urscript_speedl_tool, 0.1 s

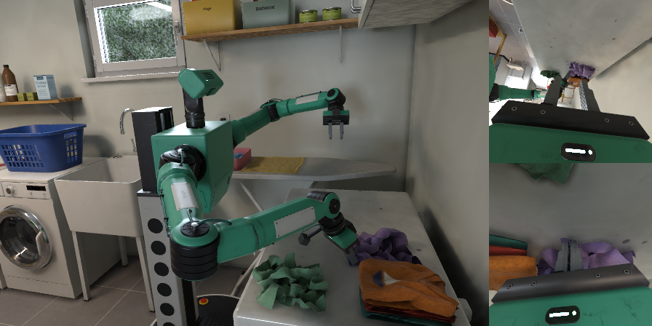R 276 535 854, 44 89 14, -31 0 95, 2. L 373 286 1404, -17 71 -69, 97 0 -23, 33. Base. Camera 551, -2 26 97, 100 6 0

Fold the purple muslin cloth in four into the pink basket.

speedl(in_tool([-0.032, 0.007, -0.071, 0.00, 0.00, 0.00]), a=5) # right
rq_move(253) # right
speedl(in_tool([-0.001, 0.003, 0.003, 0.00, 0.00, 0.00]), a=5) # left
rq_move(179) # left
set_base([0.000, 0.000, 0.00])
